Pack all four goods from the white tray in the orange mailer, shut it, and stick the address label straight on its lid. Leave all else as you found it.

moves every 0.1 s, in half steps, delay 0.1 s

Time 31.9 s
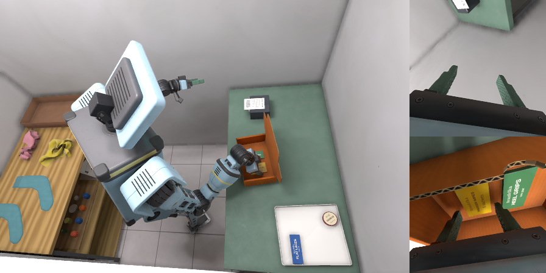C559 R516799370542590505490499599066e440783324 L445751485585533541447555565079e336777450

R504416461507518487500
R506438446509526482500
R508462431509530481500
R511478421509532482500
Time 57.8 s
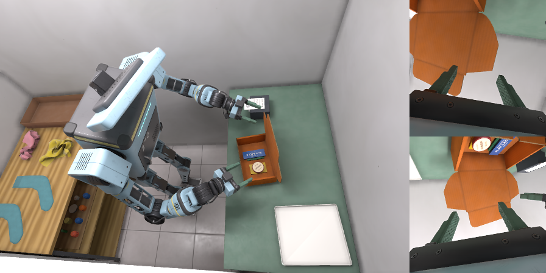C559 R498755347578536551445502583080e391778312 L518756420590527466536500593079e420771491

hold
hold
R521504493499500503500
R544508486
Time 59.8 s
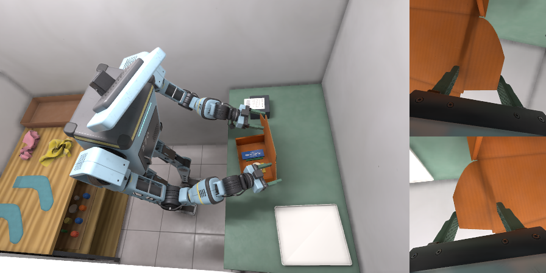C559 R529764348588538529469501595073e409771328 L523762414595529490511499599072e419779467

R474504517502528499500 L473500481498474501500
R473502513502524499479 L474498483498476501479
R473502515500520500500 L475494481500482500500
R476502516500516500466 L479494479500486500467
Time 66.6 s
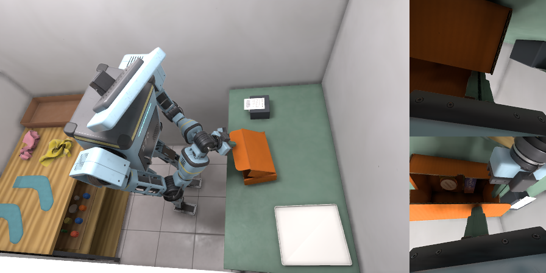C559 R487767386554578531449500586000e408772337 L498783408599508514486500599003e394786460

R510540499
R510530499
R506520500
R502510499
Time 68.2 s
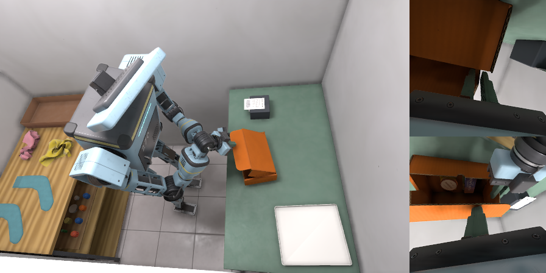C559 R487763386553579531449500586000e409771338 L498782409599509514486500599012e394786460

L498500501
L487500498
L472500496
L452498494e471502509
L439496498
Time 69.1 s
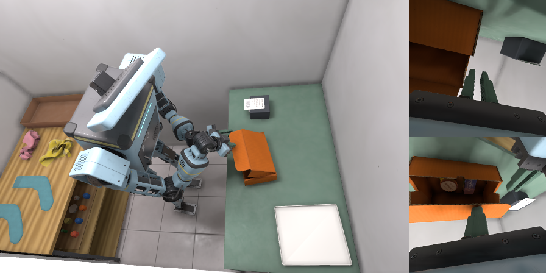C559 R485766385553579532448500585000e407773336 L483781417599510513488498599012e382785471

R483536493 L510484551523512514500e513486567
R486536496 L527476538528514516503e537486558
R491532497 L539468525528516516500e554486544
R491524499 L547466515529516518506e567486533
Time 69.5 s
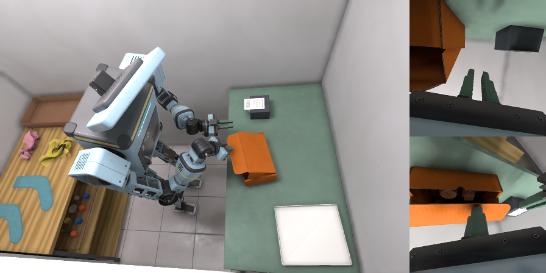C559 R482774384552579533446500584000e401776334 L488775426598521504501476597021e388782483

R496514499 L550466507529516518500e577486524
L553466502529516518512e583482516
L556468497529516518500e587478510
L558466492528516516513
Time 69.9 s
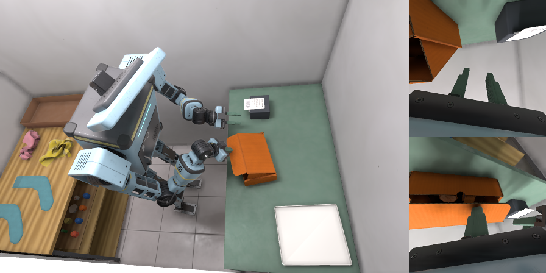C559 R481775384552579533446500584000e399777333 L499768427595531499515459590034e406778487

L561474487529516518500
R500500500 L564476482529518518514
L566480475528518516500
L566488469528518516514
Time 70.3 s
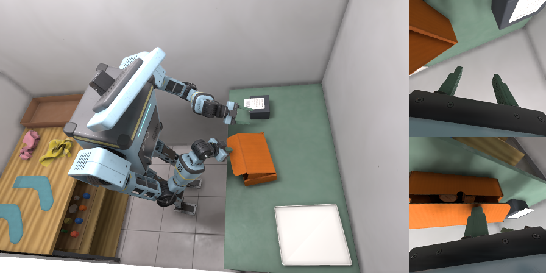C559 R482775384552579533446500584000e400777333 L512763423590544496531443576061e425771484

L566494463526518517500
L565498459526520517514
L561506454526520517500
L561510454526520517514
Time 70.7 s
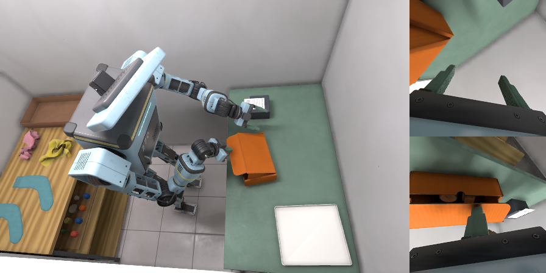C559 R481775384552579533446500584000e400777333 L527763414583556494549434558088e440763476

L557514453526520515500
L554516452526522515507
L550518453524522516500
L546520454524522516500
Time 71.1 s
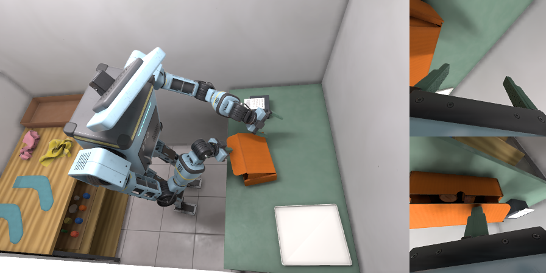C559 R482775384552579533446500584000e400777333 L540767402573568493566432532109e451753465

L544526455526524515500
L541530456524524516500
L532538461523524514500
L521546466523522514500
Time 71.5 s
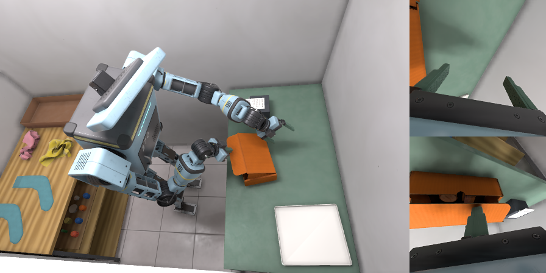C559 R482775384552579533446500584000e400777333 L547773394565575494576435510109e458743452

L507552477518518511500
L496550487513514507500
L491542497508508504500
L493528498503502501500
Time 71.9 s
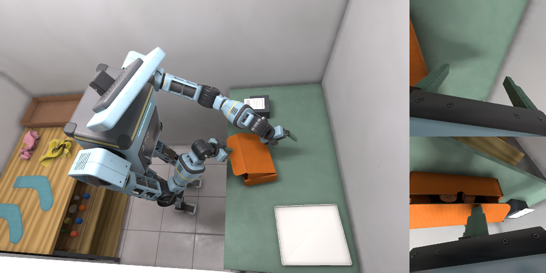C559 R482775384552579533446500584000e400777333 L547784391560580496580440495109e458742446

L496516499
hold
hold
hold
L489498499500498500500
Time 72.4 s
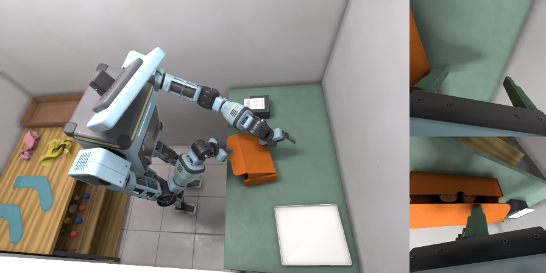C559 R481775384552579533446500584000e400777333 L547785391560580496580440495109e457743445

R500502500 L478498496500496500500
R501506497 L480500498500496500500
R505510496500498500500
R509516495500496500500
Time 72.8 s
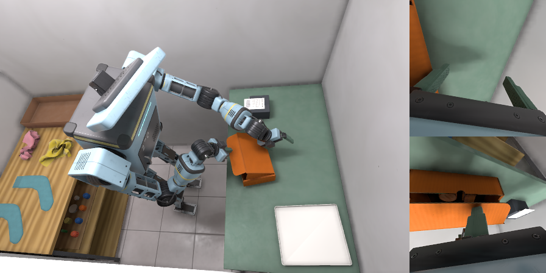C559 R481775384552579533446500584000e399777333 L544784390561579498579439497108e456744447

R513520494
R520514496500498500500
R525506500
R531496505
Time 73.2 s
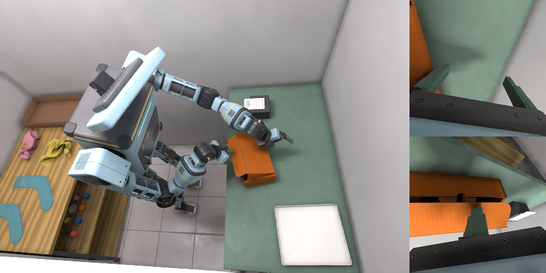C559 R485778383551579534444500583000e400776332 L544784390561579498579439497108e456744447

R531494505
R528502504
R521512502
R511522501
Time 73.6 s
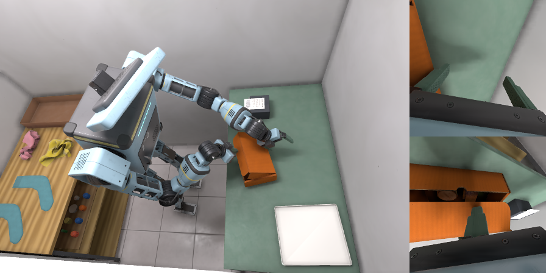C559 R489778384551579534444500583000e404774333 L544784390561579498579439497108e456744447

R500526500
R496532499
R496530499
R496526499
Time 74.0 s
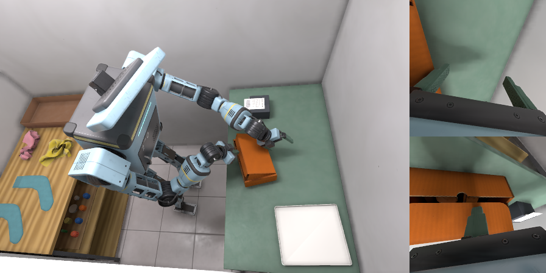C559 R489783384551579534444500583000e400776332 L544784390560580498580439497108e456744447

R494518500
R487506498
R478498496
R472494496
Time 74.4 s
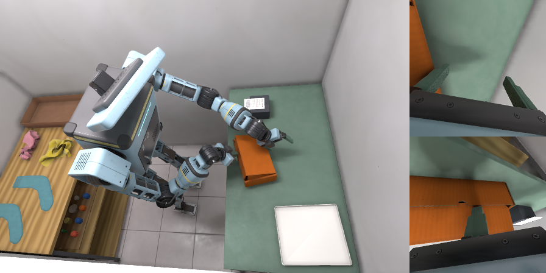C559 R486786383551579534444500583000e397778331 L544784390560580498580440497108e456744447

R474494498
R483498499
R494500500
hold
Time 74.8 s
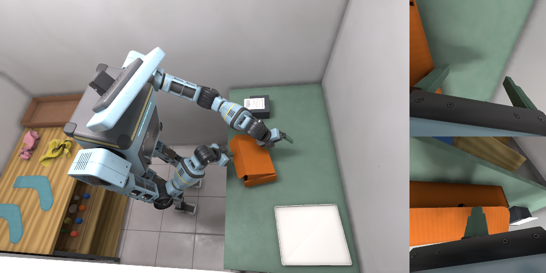C559 R481785383551579534445500583000e395779330 L544784390560580497580440497108e456744447

hold
hold
R499494498
R497488497500498500500
R494482494
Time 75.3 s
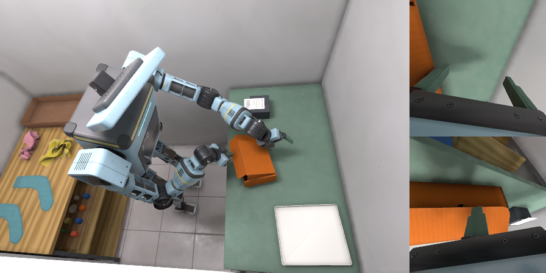C559 R481784383551579534444500583000e395779330 L544784390560580497580440497108e456744447

R493478492500496500500
R500476494
R510478499
R515484502
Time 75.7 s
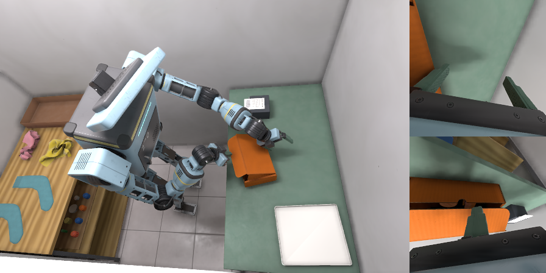C559 R480779381550579535442500582000e397777330 L544784390560580498580440497108e456744447

R515490502
R513498500
R511502501
R513502502
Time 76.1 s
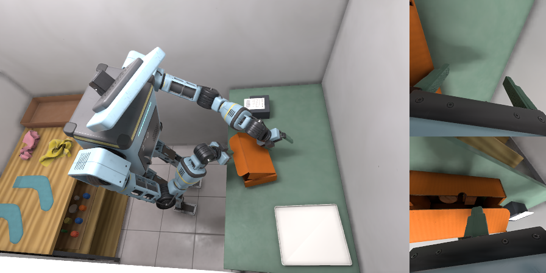C559 R483777382550579535442500582000e400776330 L544784390560580498580440497108e456744447

R518498503
R520496504
R520494504
R516496503
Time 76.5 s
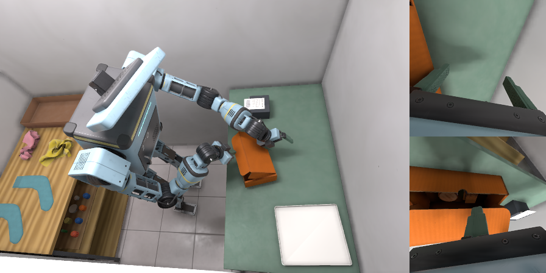C559 R486777382550579535442500582000e403775331 L544784390560580498580440497108e456744447

R511500503
hold
R504502501
hold
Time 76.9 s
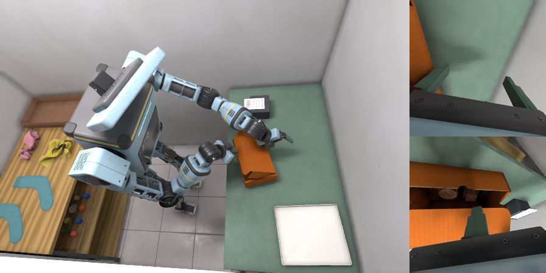C559 R488776383550579535442500582000e404774332 L544784390560580498580440497108e456744447

hold
R504506501499500503500
R504510501497500505500
R506518500494500508500
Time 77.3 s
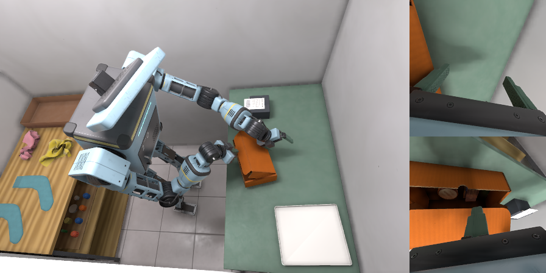C559 R489777383549580535442500582000e405774332 L544784390560580498580440497108e456744447

R506524500493500511500
R504528501490500514500
R500528500490500514500
R500522500491500511500
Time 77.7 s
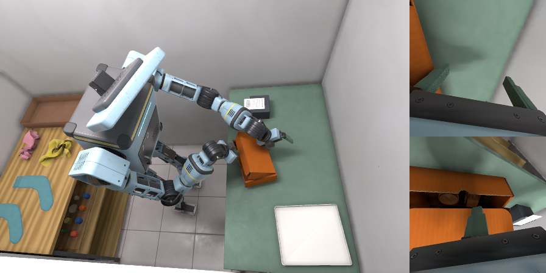C559 R489782383542586530442500582000e408772333 L544784390560580498580440497108e456744447

R498516501494500508500
R500510500
hold
hold
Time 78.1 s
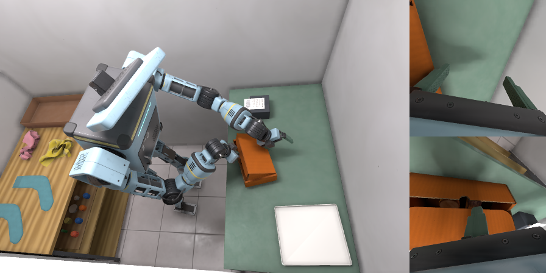C559 R489784383538588527442500582000e408771334 L544784390560580498580440497108e456744447

hold
R503508501
R503514501
R503520501
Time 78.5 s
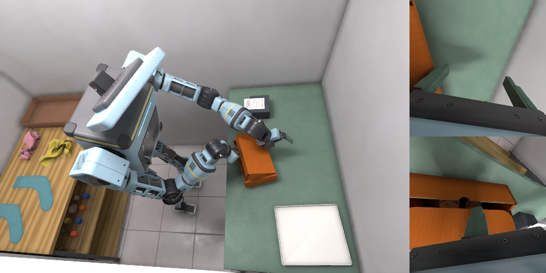C559 R489785383538588527442500582000e408771334 L544784390560580498580440497108e456744447

R500524500
R496524499
R491518499
R491512499
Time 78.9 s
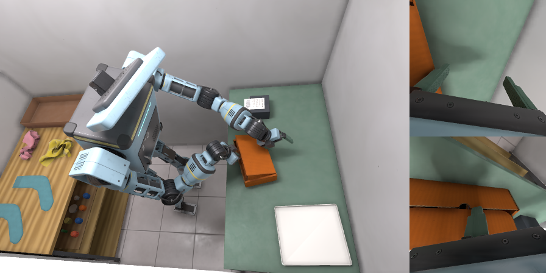C559 R488789383538588527442500582000e406773333 L544784390560580498580440497108e456744447

R493508498
hold
hold
hold
R491502499
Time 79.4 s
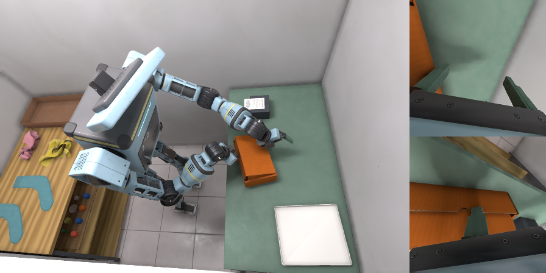C559 R487790383538588527442500582000e405773333 L544784390560580498580440497108e456744447

R482498497
R475492495
R473486494
R482492495
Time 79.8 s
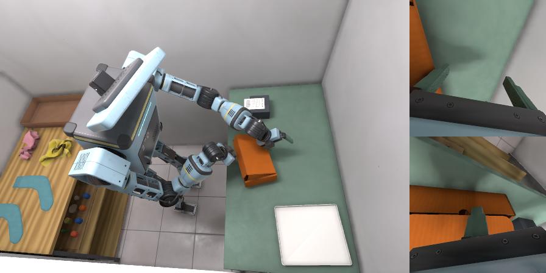C559 R482788382539588527442500582000e402775332 L544784390560580497580440497108e456744447

hold
hold
hold
R498492501
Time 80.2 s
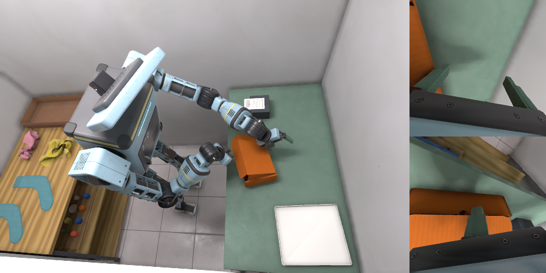C559 R481788381539588527442500582000e402775331 L544784390560580498580440497108e456744447

R496482499
R494470500
R493464498
R496462499
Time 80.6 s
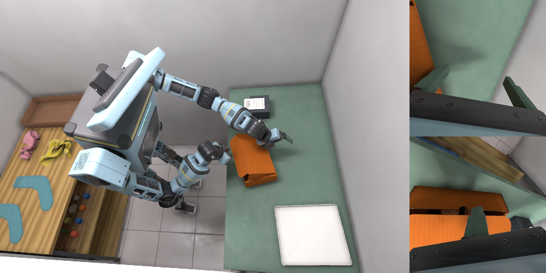C559 R480782381539588527442500582000e403774332 L544784390560580497580440497108e456744447

R500462500
R505460503
R509460501
R509460501
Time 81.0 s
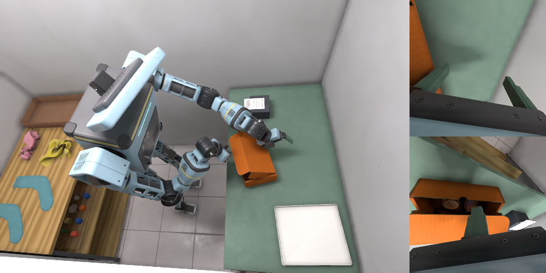C559 R480773381539588527442500582000e408772333 L544784390560580497580440497108e456744447

R511460501498498501511
R516460503492492496500
R520460504489486491518
R523464501486482488500
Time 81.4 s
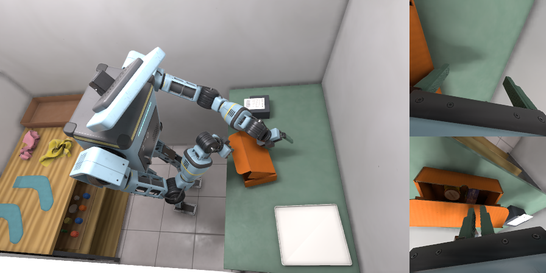C559 R484764382540588525438505578024e415767334 L544784390560580497580440497108e456744447

R528468495486480488519
R534478487483480486500
R540486481483478486523
R541492477483478486500
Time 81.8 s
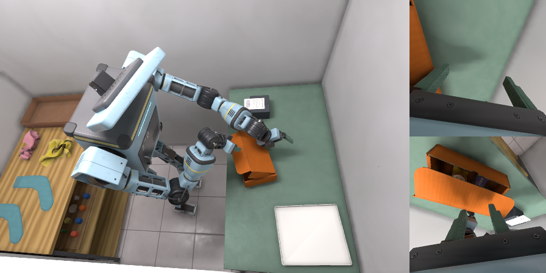C559 R491759380545587521428521566057e421761330 L544784390560580497580440497108e456744447

R539492477483478486513
R532494482486482488500
R526494488491488492500
R513498494496494495500
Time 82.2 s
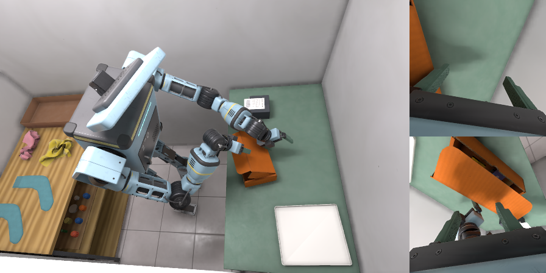C559 R498758376549585519422533553070e424757325 L544784390560580497580440497108e456744447

R504498499499498498500
R500500500
hold
R500504500
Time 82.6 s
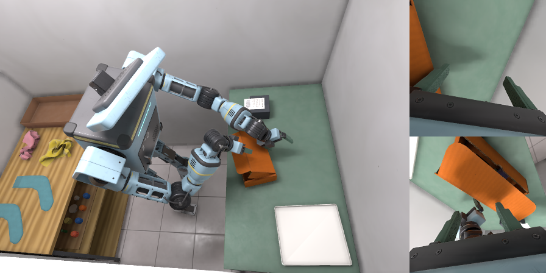C559 R498757375550585519422534553070e424757324 L544784390560580497580440497108e456744447

R496510499
R491518499
R489526497
R488530495
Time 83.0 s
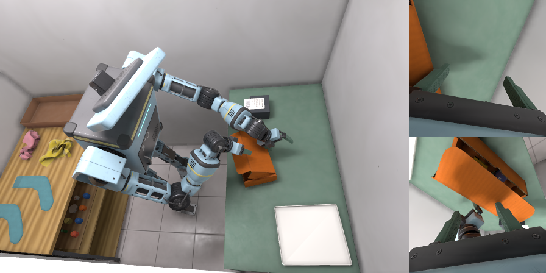C559 R497761375550585519422534553070e422759324 L544784390560580497580440497108e456744447

R491532497
R497528499
R500528500
R503528501
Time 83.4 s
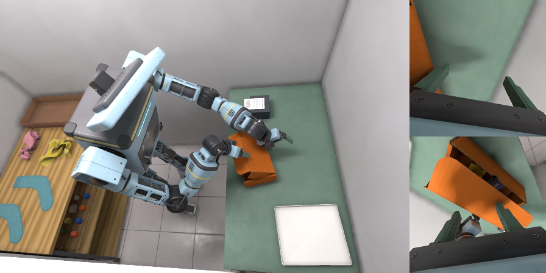C559 R495767375550585519422534553070e418762322 L544784390560580497580440497108e456744447

R504526501
R507526502
R513526502
R515524502
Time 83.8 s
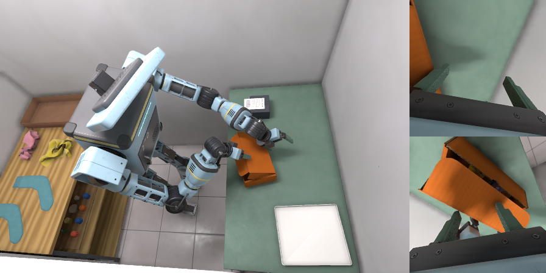C559 R497773375550585519422534552070e417763322 L544784390560580498580440497108e456744447

R511518503
R507516502
hold
hold
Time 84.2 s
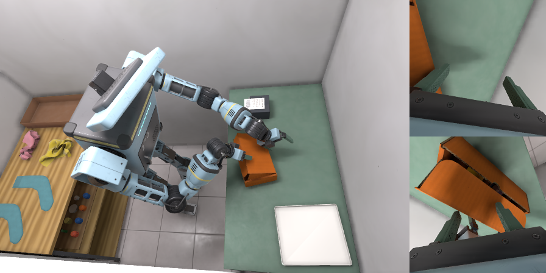C559 R498775376549585519422534552070e416764323 L544784390560580498580440497108e456744447

hold
R508504500
R513506500
R515506502
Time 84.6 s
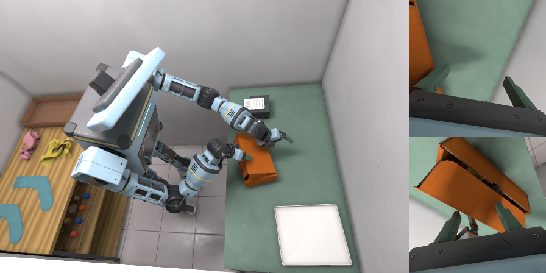C559 R499776376549585519422534552070e417764323 L544784390560580498580439497108e456744447

R515506502
hold
hold
hold
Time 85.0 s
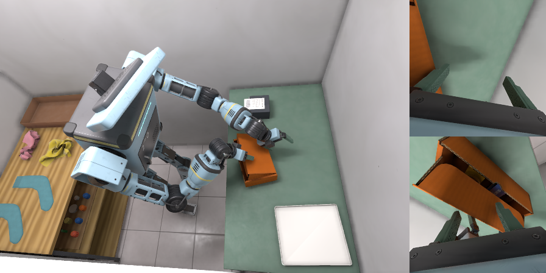C559 R500777376549585519421533552070e417763323 L544784390561580498579439497108e456744447

R504506499502500499500
R504512499503500503500
R501520497506502506500
R497524499507504508506
R493528498507504510500
